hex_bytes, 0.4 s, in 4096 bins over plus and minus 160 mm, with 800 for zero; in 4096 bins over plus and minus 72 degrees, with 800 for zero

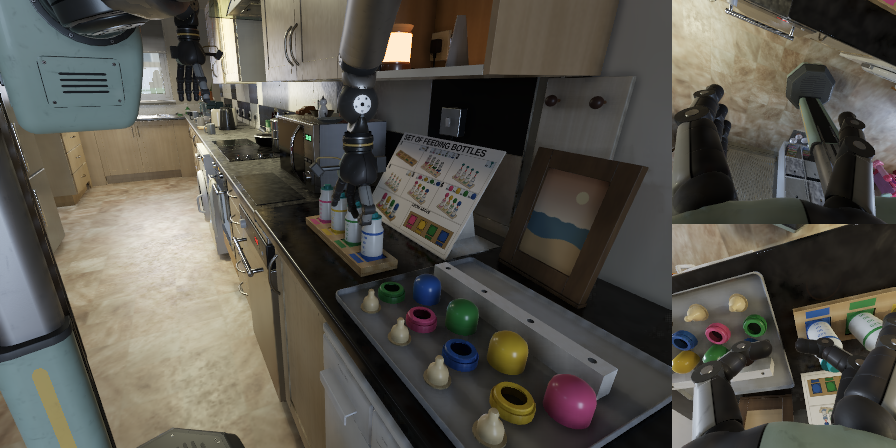R 46 265 688, 3 100 0, -28 1 96, 24, tips 0 -22 129, 23 103 129, 0 20 131, -23 103 129. L -411 31 1102, 0 100 1, 63 1 -77, 126, tips 0 76 145, 23 -74 147, 0 -74 147, -23 -74 147. Base. Camera 1331, 0 37 93, 100 0 0

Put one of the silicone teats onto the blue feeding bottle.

86D428A737EE82273CD028008008008008008008008008008008008007FE8057FE800800800000800800800800800800800800800800800800800800800
